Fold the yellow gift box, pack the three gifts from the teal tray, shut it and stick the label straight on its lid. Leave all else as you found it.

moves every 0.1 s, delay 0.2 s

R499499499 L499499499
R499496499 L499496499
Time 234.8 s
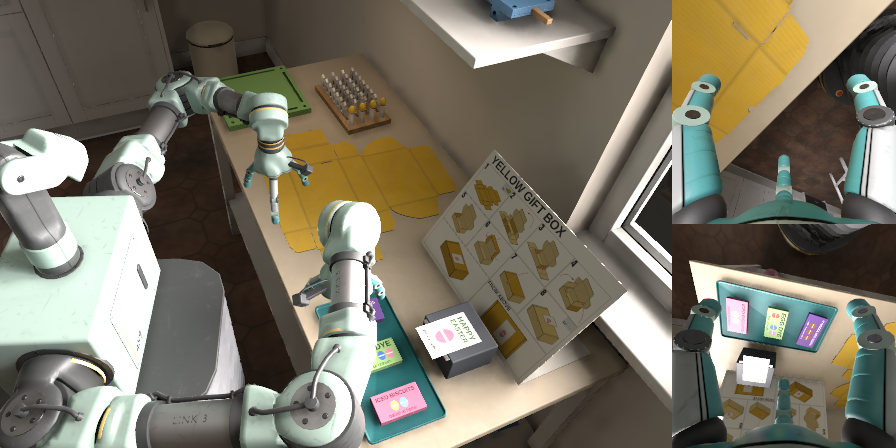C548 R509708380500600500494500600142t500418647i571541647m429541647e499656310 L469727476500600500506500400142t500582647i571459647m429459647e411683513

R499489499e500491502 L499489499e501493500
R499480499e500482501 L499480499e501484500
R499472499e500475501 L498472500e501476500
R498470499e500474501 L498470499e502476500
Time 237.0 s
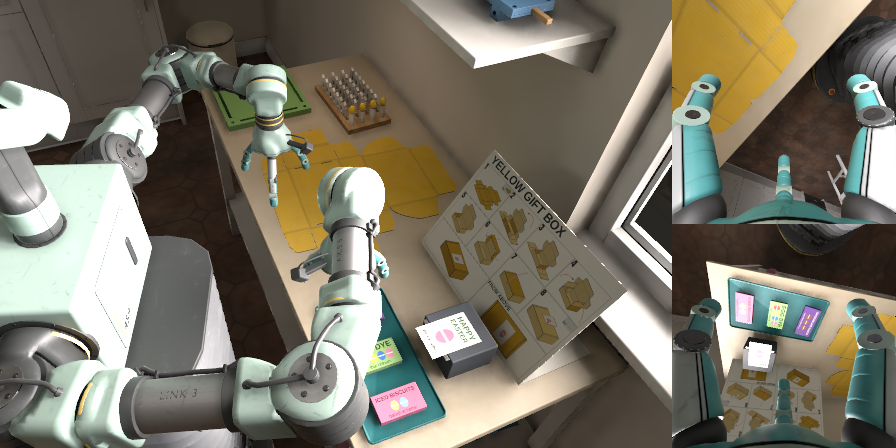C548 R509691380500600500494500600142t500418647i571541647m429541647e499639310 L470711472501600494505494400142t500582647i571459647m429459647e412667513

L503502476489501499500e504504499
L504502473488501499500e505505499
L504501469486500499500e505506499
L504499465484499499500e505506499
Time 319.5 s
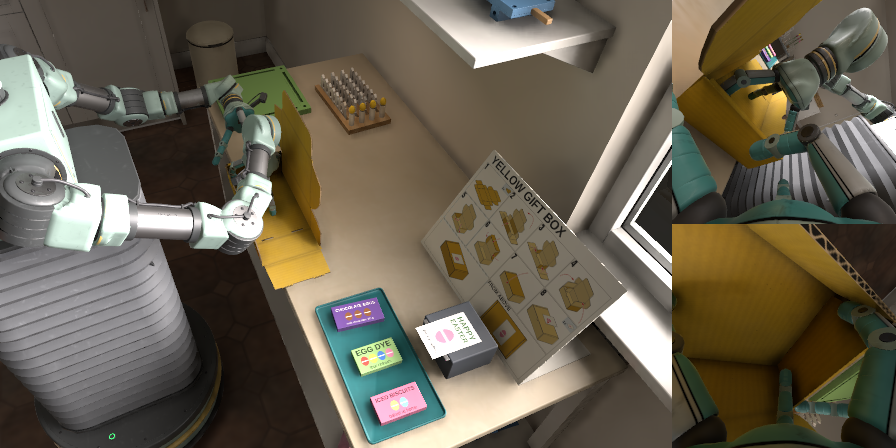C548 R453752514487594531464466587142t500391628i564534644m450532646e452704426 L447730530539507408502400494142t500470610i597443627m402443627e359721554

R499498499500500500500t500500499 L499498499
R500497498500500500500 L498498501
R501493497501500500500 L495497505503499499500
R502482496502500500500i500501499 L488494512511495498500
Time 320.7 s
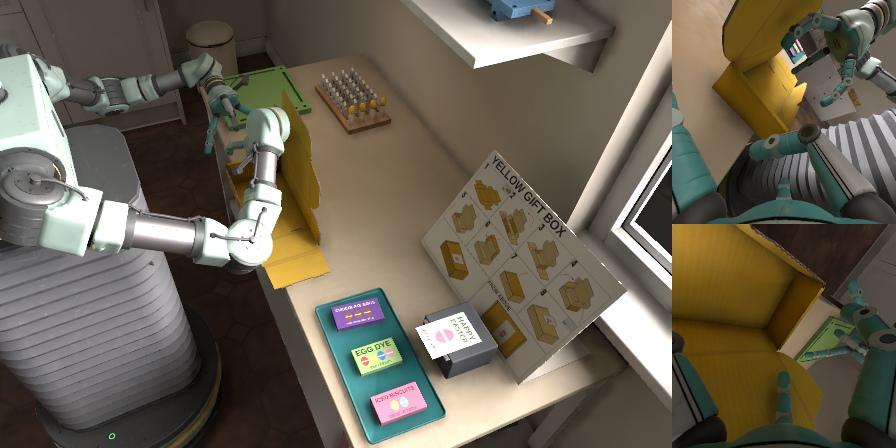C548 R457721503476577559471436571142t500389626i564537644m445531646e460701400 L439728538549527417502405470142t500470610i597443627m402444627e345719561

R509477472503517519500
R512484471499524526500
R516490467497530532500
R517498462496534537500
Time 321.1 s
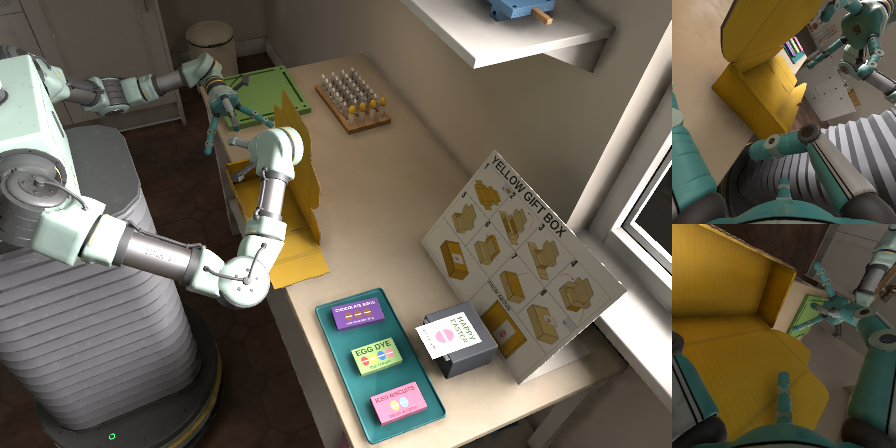C548 R461710491472565571496426567142t500389626i564537644m445531646e460700386 L439728538549527417502405470142t500470610i597443627m402444627e345719561

R516505457495536541500
R513514453495536542500
R508519451496535542500e475504447
R503522452497532539500e471504449
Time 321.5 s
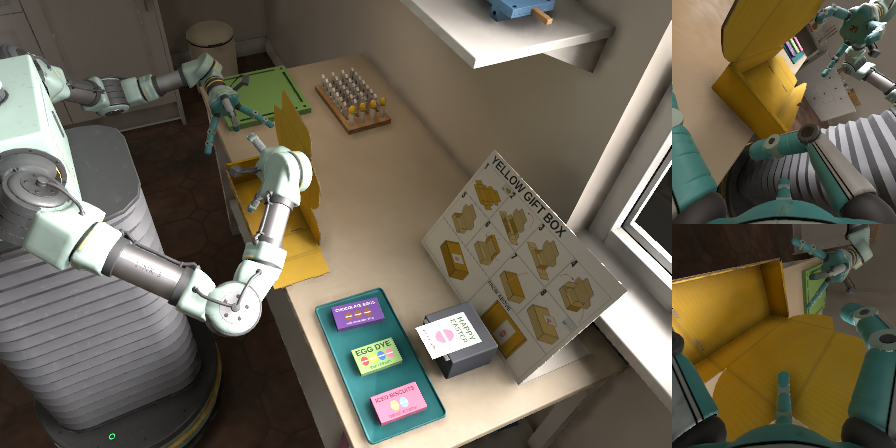C548 R468710477475558578557444560142t500389626i564537644m445531646e456699367 L439728537549527417502405470142t500470610i597443627m402444627e345719561

R500522454499529536500e470502453
R500520460501525532500
R501518466503521529500
R502517472504518527500
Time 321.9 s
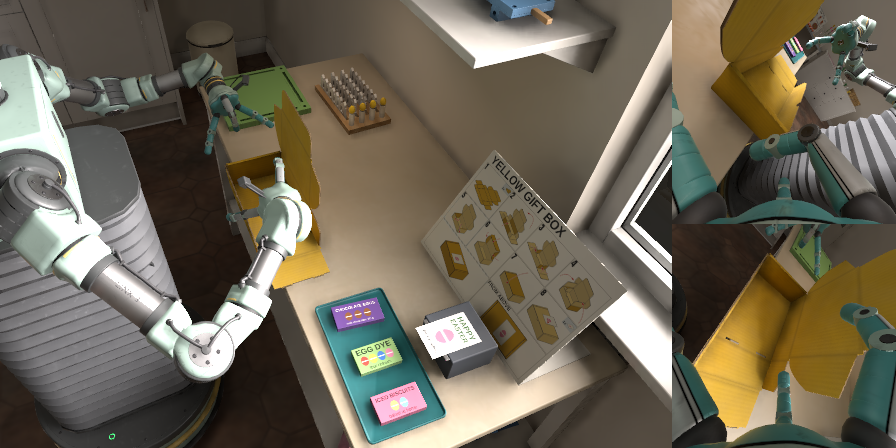C548 R470718460482551584594485530142t500389626i564537644m445531646e445699348 L439728537549527417502405470142t500470610i597443627m402444627e345719561

R503518476503516527500
R503520478502516528500
R502521480501515530500
R499523482499515532500
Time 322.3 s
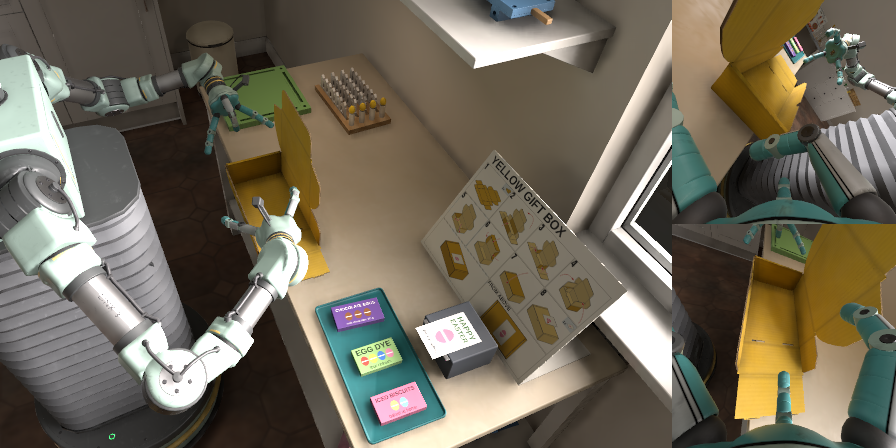C548 R472725450485542589598520506142t500389626i564537644m445531646e438699339 L439728537549527417502405470142t500470610i597443627m402444627e345719561

R497523484498515534500
R495522486497515536500
R493521488497514538500
R491518492497514540500
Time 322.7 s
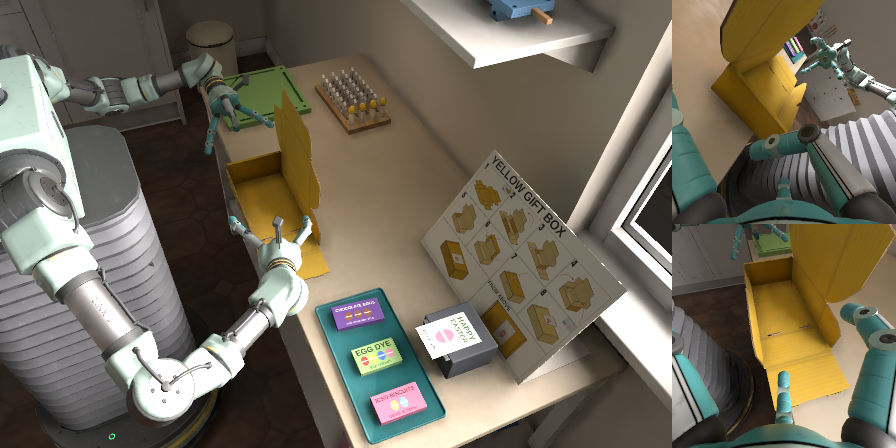C548 R472733444487539591580558487142t500389626i564537644m445531646e435699336 L439728537549527417502405470142t500470610i597443627m402444627e345719561

R490516495496514542500
R490511499496514542500
R492507502497513539500e500504503
R495502502498509526500e499506503
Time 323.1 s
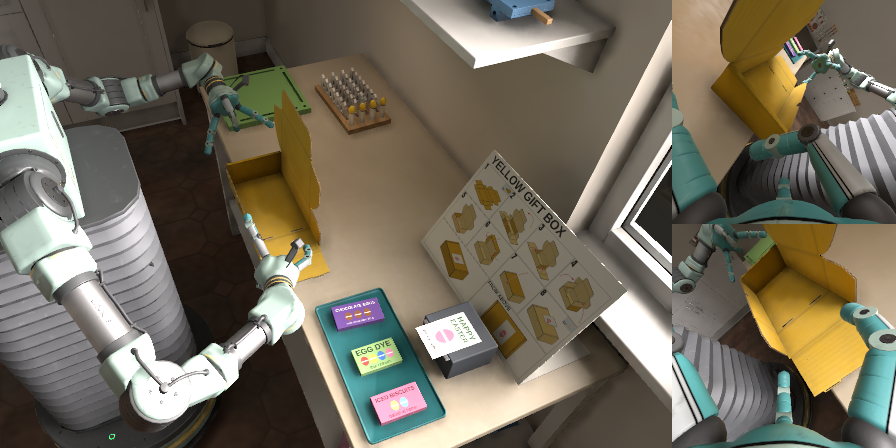C548 R469740441484536592537589472142t500389626i564537644m445531646e435698335 L439728537549527417502405470142t500470610i597443627m402444627e345719561

R497500501
L499499500
hold
hold
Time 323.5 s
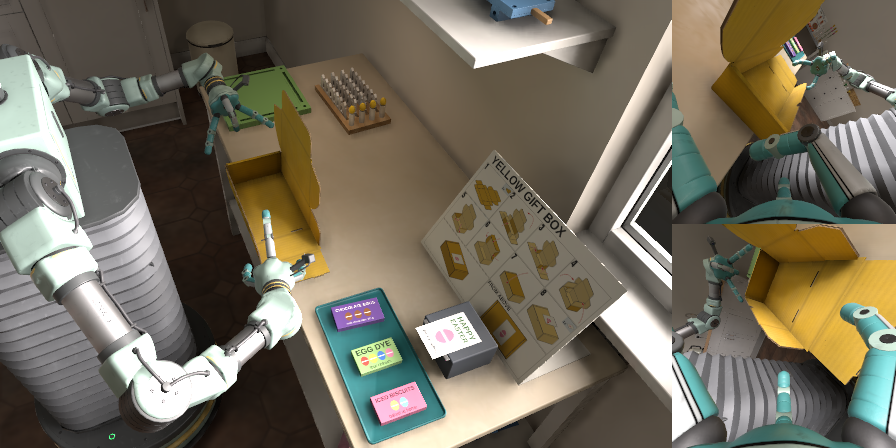C548 R468742441483534592506594466142t500389626i564537644m445531646e434700336 L439728537549527417502405470142t500470610i597443627m402444627e345719561

hold
hold
L498499500
R499499500 L498499501
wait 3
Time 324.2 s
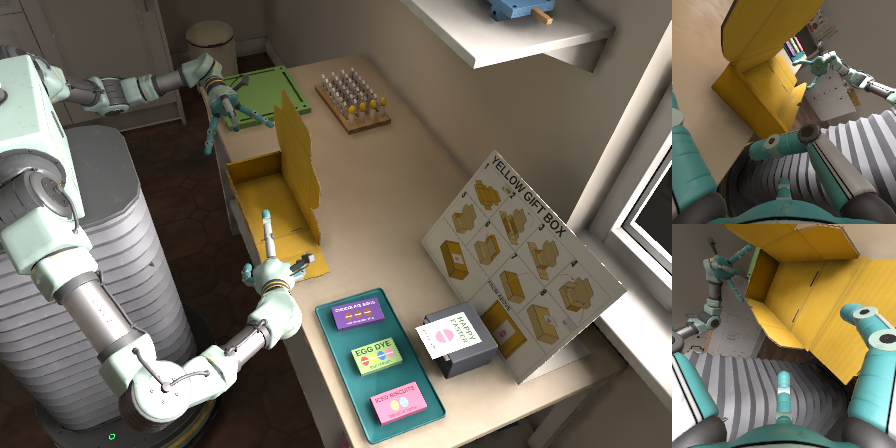C548 R468742441483534592506594466142t500389626i564537644m445531646e434700336 L439728538549527417502405470142t500470610i597443627m402444627e345719561

Lt500511513i495504505m504502504
Lt500523527i484510514m516509513
Lt500524527i482511514m518510515
Lt500522517i481511513m519511513
Lt500525514i484509509m516509509
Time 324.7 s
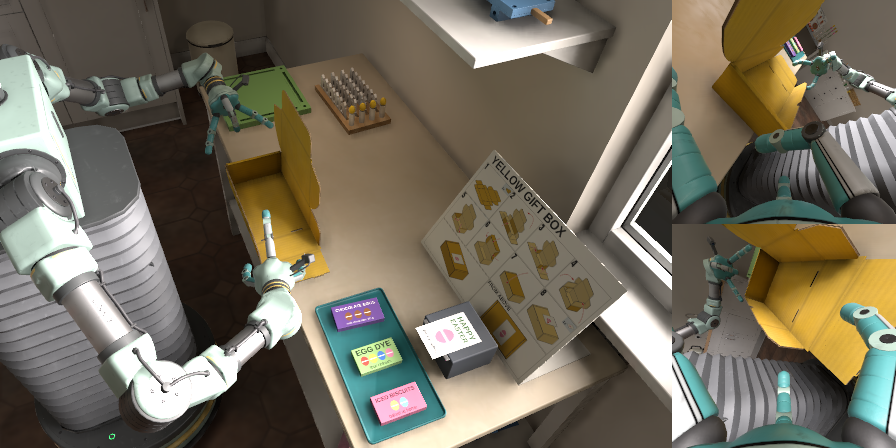C548 R468742441483534592506594466142t500389626i564537644m445531646e434700336 L439728538549527417502405470132t500484628i589449635m410448634e345719561

Lt500528512i486508506m512507506
Lt500528510i489506504m510506504
Lt500530506i492505502m508505502
Lt500530503i493504501m507504501
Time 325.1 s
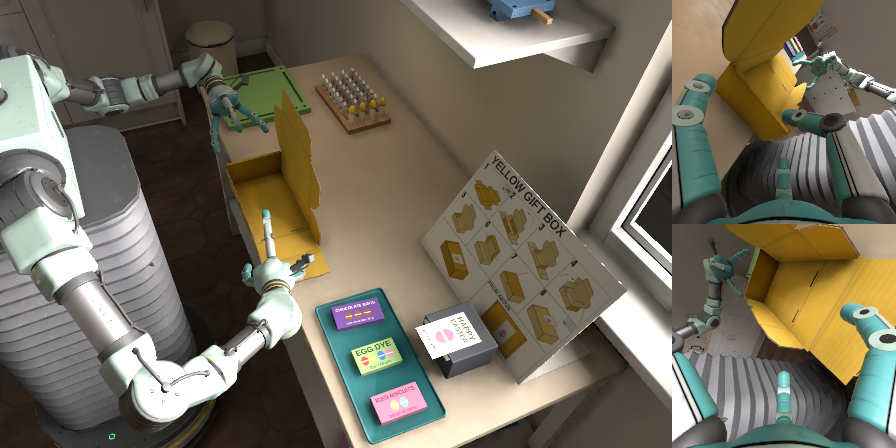C548 R468742441483534592506594466142t500389626i564537644m445531646e434700336 L439728538549527417502405470103t500516647i569460646m429459645e345719561

Lt500531501i494504500m506504500
Lt500531498i494504500m507504500
Lt500531494i494504499m507504500
Lt500530491i495503499m506503500
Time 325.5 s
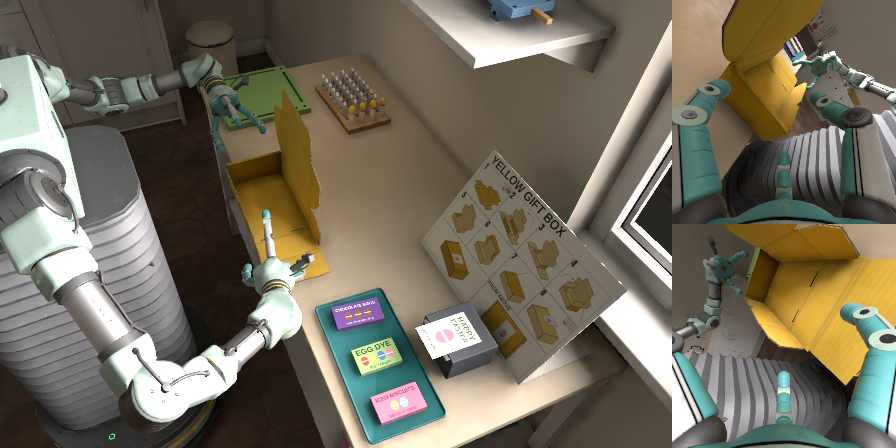C548 R468742441483534592506594466142t500389626i564537644m445531646e434700336 L439728538549527417502405470113t500552652i561465647m438464647e345719561

Rt500503504i491495502m508496500 Lt500529488m504502500
Rt500516513i483490502 Lt500526487
Rt500526518 Lt500519489
Rt500521514 Lt500513492
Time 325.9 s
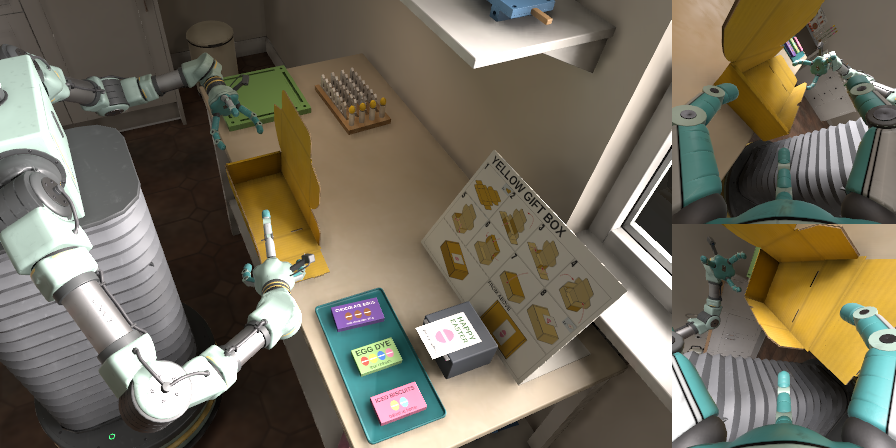C548 R468742441483534592506594466142t500390628i561535645m448530647e434700336 L439728538549527417502405470129t500590641i555469646m444468647e345719561

Rt500529513 Lt500509494
Rt500530510 Lt500507494
Rt500532508 Lt500506494
Rt500538502
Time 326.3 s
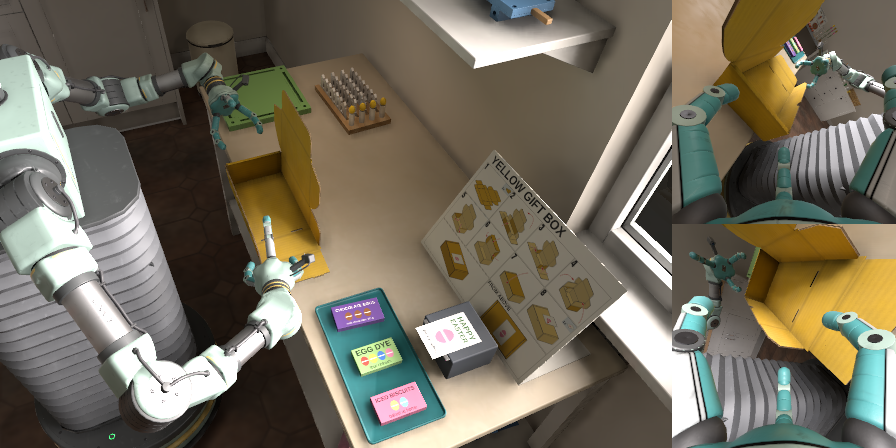C548 R468742441483534592506594466110t500421648i548527646m453528646e434700336 L439728538549527417502405470140t500607631i555469646m445468647e345719561

Rt500540496
Rt500539491
Rt500536485
Rt500533480
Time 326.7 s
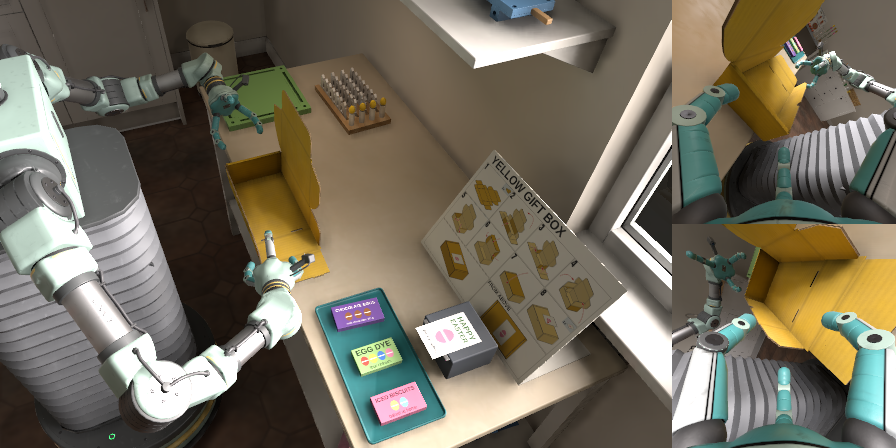C548 R468742441483534592506594466078t500469651i547527646m453528646e434700336 L439728538549527417502405470142t500612626i555469646m445468647e345719561

Rt500529477
Rt500523479
Rt500518482 L498498499502500498500
Rt500515484 L495496499511504487500
